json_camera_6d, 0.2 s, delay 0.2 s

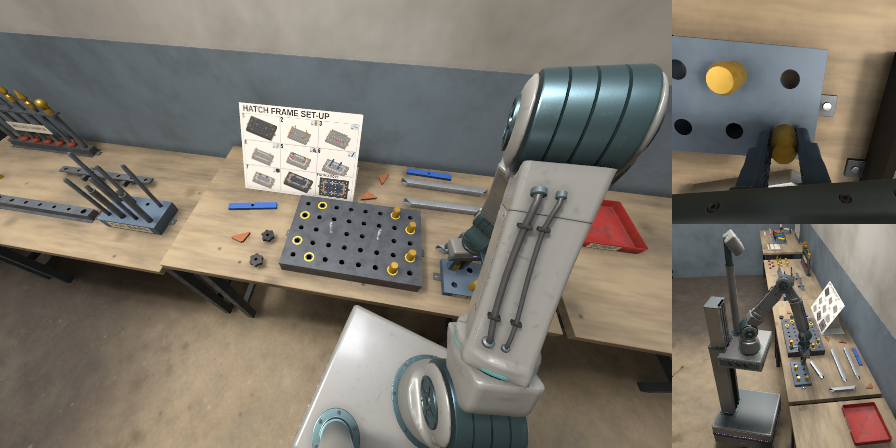R 357 122 739, 0 57 83, -100 0 0, 23. Base. Head 26 56. Camera 725, 0 -56 -83
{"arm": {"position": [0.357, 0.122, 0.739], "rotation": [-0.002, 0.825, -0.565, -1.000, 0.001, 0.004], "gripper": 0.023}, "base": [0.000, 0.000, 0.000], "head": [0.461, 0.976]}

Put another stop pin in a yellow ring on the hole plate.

{"arm": {"position": [0.341, 0.093, 0.700], "rotation": [-0.002, 0.825, -0.565, -1.000, 0.001, 0.004], "gripper": 0.000}, "base": [0.000, 0.000, 0.000], "head": [0.460, 0.976]}
